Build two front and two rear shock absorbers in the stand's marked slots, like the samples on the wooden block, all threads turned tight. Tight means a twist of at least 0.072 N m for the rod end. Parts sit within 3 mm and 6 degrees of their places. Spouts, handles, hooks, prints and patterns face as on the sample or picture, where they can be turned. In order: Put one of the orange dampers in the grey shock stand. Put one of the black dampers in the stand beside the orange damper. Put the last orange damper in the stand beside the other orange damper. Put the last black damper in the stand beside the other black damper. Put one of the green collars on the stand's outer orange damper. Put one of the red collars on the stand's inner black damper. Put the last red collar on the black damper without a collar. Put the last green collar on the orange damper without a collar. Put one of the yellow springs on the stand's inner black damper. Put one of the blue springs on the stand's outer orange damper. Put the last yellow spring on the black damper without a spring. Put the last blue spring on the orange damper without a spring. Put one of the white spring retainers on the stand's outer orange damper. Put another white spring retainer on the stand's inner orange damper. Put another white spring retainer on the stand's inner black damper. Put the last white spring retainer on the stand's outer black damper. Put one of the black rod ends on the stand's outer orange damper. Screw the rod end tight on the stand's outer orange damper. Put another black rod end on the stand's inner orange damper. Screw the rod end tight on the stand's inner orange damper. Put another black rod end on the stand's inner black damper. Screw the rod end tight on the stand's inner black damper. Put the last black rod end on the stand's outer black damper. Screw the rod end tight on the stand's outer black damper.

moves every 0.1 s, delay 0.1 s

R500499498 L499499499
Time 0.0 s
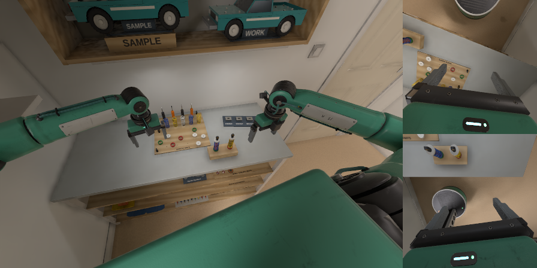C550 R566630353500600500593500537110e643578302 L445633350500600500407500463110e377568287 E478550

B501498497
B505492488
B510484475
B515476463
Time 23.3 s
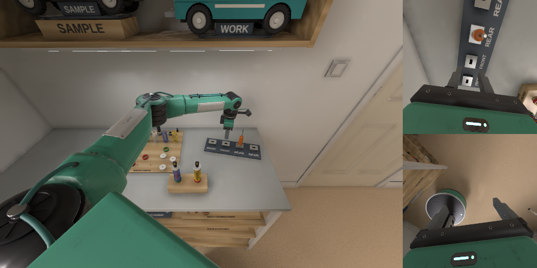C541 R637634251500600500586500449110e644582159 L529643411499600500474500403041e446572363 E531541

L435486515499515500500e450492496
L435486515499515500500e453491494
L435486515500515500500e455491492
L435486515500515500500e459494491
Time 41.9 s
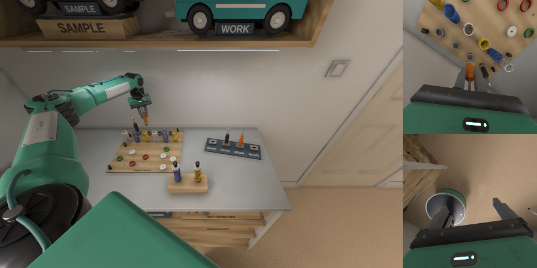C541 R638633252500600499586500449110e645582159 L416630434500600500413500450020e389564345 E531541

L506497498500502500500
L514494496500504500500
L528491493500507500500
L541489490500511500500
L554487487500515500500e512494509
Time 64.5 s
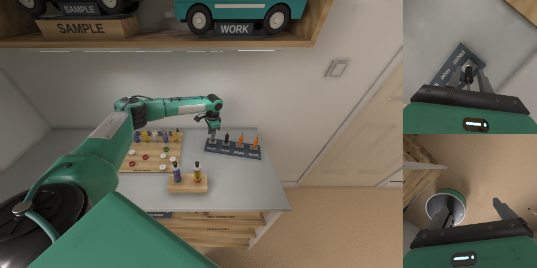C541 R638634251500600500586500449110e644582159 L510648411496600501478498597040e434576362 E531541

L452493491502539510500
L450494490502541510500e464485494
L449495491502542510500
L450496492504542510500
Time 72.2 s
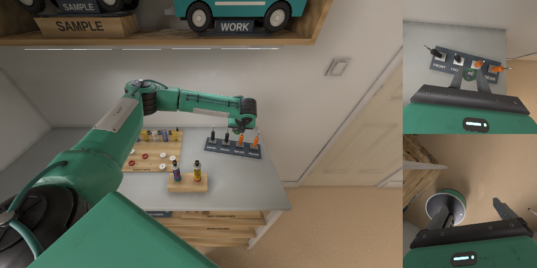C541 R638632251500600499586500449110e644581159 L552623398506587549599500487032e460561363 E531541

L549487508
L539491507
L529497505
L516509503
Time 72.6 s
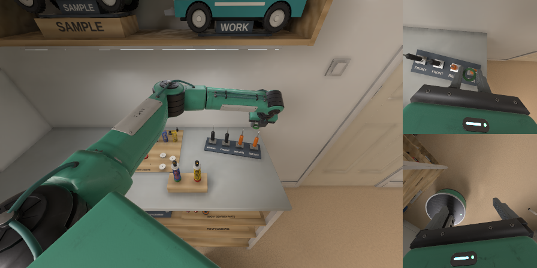C541 R637632251500600500586500449110e644581159 L572618402506587549599500487032e477561360 E531541

L507521502e513510495
L501526501
L499524500
L498520499500500500500
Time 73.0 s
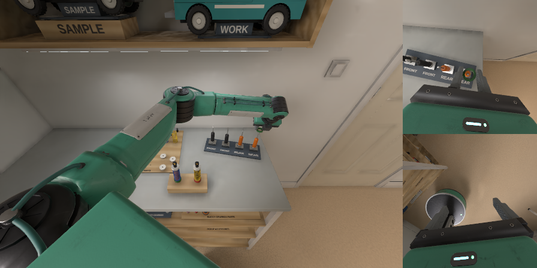C541 R637634252500600500586500449110e644582159 L576629402506587550599500487032e481568358 E531541

L498512499
L498506499
L498502500
L498500500
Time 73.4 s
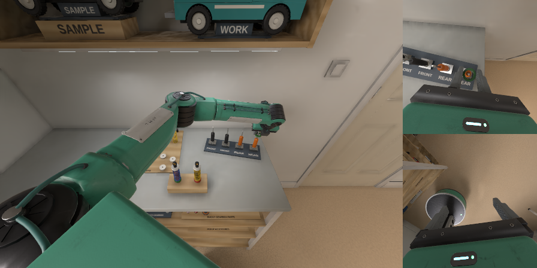C541 R637634252500600500586500449110e644582159 L575634402506587550599500487032e481570358 E531541

hold
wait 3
L498499500
L497499500
hold
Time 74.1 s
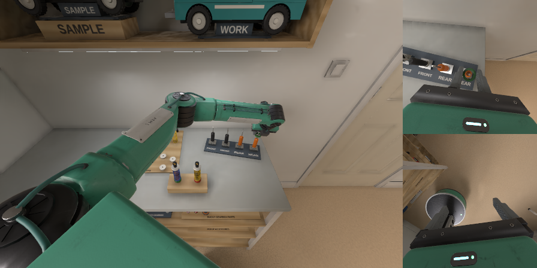C541 R637634251500600500586500449110e644582159 L575634402506587550599500487032e481570358 E531541

hold
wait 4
L499505500
L500512500
L500518500
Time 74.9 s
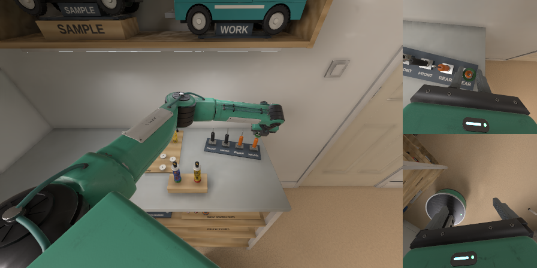C541 R637634252500600500586500449110e644582159 L575635403506587550599500487032e481571358 E531541

L499519499
L498520499
L498520499
L499520500
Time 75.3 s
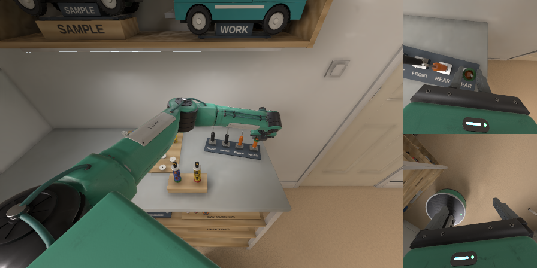C541 R637634252500600500586500449110e644582159 L575644403506587550599500488032e482576357 E531541

L499520499
L499519499
L498515499e506507497
L498511499
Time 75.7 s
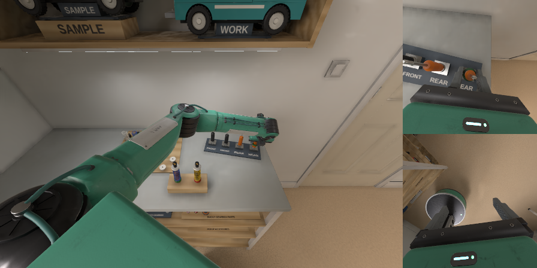C541 R637634251500600500586500449110e644582159 L575653402506587550599500487032e484580355 E531541

L499505500
hold
hold
hold
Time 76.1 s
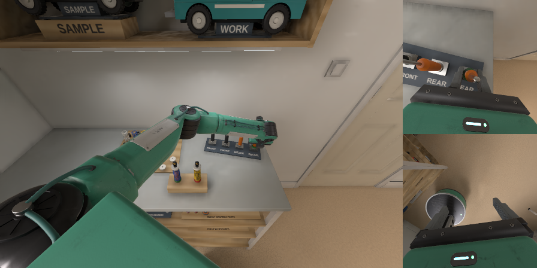C541 R637634252500600500586500449110e644582159 L575655403506586550599500487032e484581355 E531541

L499500500500500500515
hold
L498500499
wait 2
L499498500
hold
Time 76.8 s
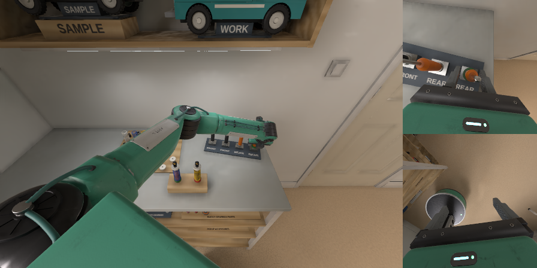C541 R637634252500600500586500449110e644582159 L575655402506587550599500487047e484581355 E531541

hold
hold
L498492496
L497484491
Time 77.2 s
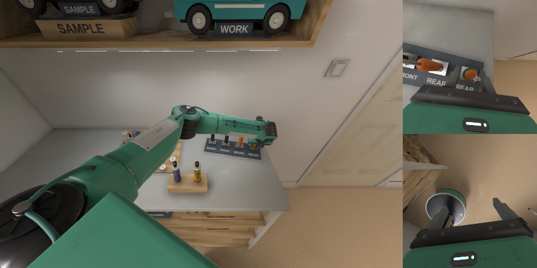C541 R637634251500600500586500449110e644582159 L575654402506587550599500487047e484580355 E531541

L494473485
L489468481
L477471482
L463481486e465487512
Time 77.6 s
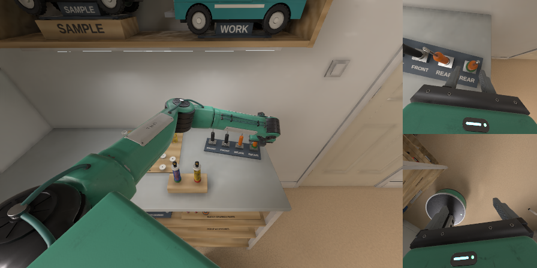C541 R637634252500600500586500449110e644582159 L570643395506586550599500487047e476574359 E531541

L448492492e452491512
L438500496e443495510
L432505497e438498507
L431506497e436498503
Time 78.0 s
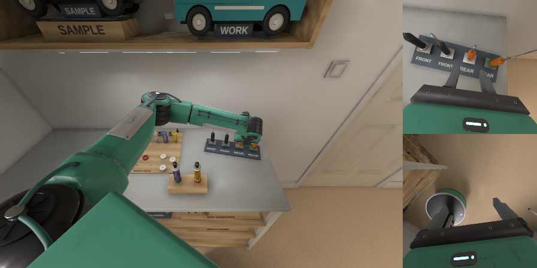C541 R637634251500600500586500449110e644582159 L547642393507586550599500487047e453571364 E531541

L430505497e436496499
L430504497
L431505496
L431505496
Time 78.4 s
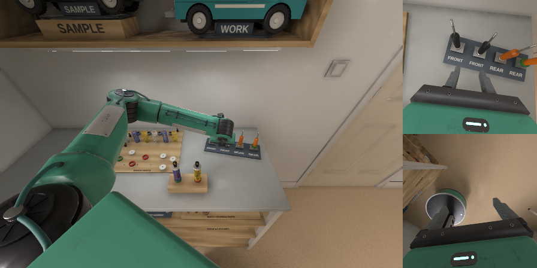C541 R638634252500600500586500449110e644582159 L518644391507586550599500487047e425569361 E531541

L432505497
R499499499 L432505497
L432504497
L432504496
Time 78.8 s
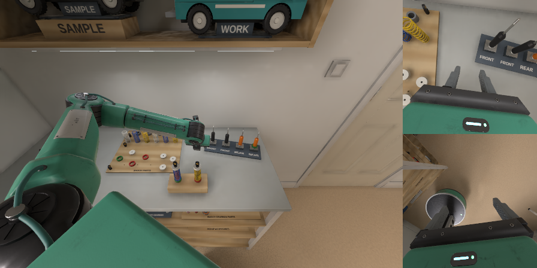C541 R638634252500600500586500449110e644582159 L490646390506586550599500487047e399568351 E531541

L432505496
L432505497
L432504497
L433504496
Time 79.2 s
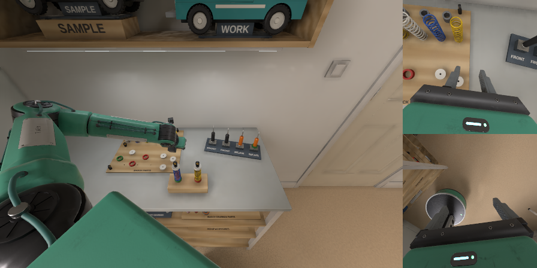C541 R638633252500600500586500449110e645582159 L462648389506587550599500487047e376566334 E531541

L433504497
L434504497
L441503497
L449503497e479494465
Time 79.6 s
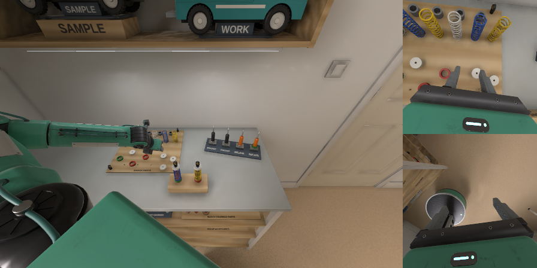C541 R638633252500600500586500449110e645582159 L435650388506587550599500487047e362562314 E531541

L461504498e486497473
L473506498e491499484
L486507499
L494508499
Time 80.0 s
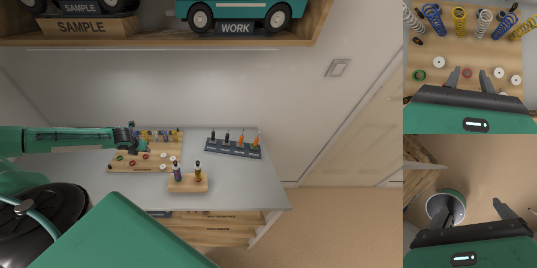C541 R638633252500600499586500449110e645582160 L422652387506587550599500487047e357560306 E531541

L499507499
L500503499
hold
L500499499
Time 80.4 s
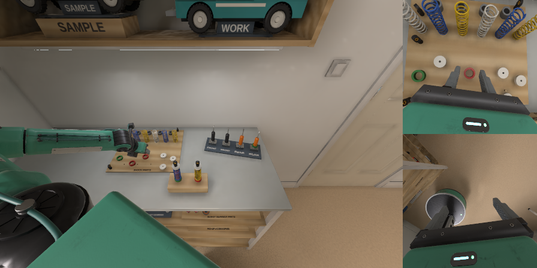C541 R638633252500600500586500449110e645582159 L422654387506587550599500487047e358560306 E531541

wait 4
L501499499
hold
hold
hold
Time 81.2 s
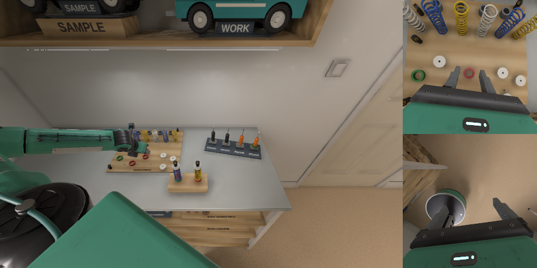C541 R638633252500600499586500449110e645582159 L423654387506587549599500487047e358560307 E531541

L501506500
L502512501
L502515501
L501514500
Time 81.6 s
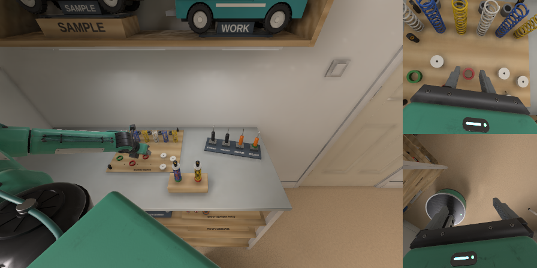C541 R638633252500600499586500449110e645582159 L423658388506587550599500487047e359561310 E531541

L500510499
L500505499
hold
hold
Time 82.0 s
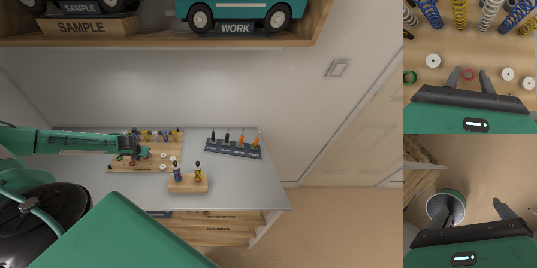C541 R638633252500600500586500449110e645582159 L423661388506587550599500487047e360561311 E531541

L499499499500500500460
L499499499500500500460
L500499499500500500460
L500499499500500500490
L500499499500500500490
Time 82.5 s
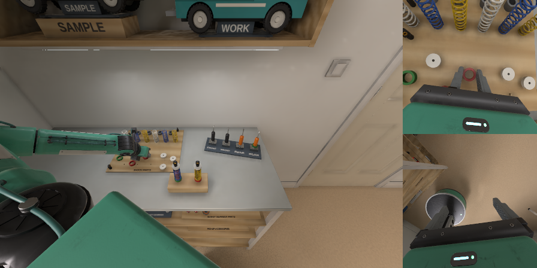C541 R638633252500600499586500449110e645582159 L423661388506587549599500487031e360561311 E531541

L499499499500500500490
hold
L500499499
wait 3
L500493499
L503486500
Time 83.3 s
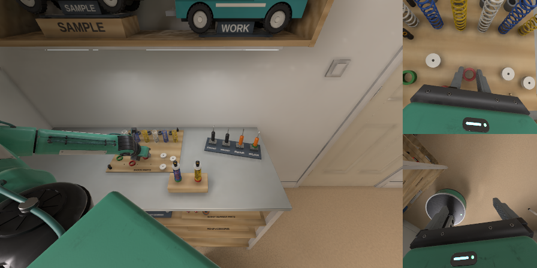C541 R638633252500600499586500449110e645582159 L423661387506587549599500487031e360561311 E531541

L513483502
L526483505
L539481508
L549478510
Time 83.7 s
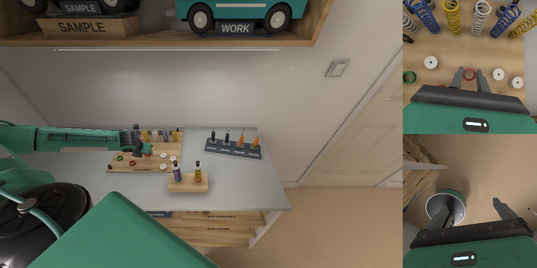C541 R638633252500600500586500449110e645582160 L431654389506587549599500487031e363562315 E531541

L555476510e524503537
L558474510e530500542
L559474511e535500542
L559475511e538501541
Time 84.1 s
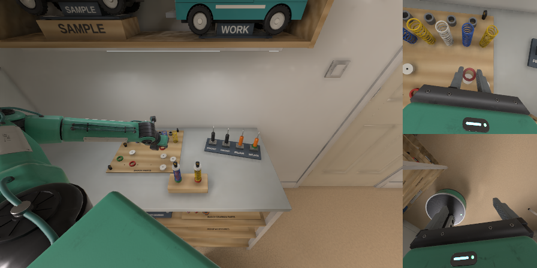C541 R638634252500600500586500449110e645582159 L454646394506587549599500487031e374564331 E531541

L559477511e541497540
L560478511
L560480511
L560481511
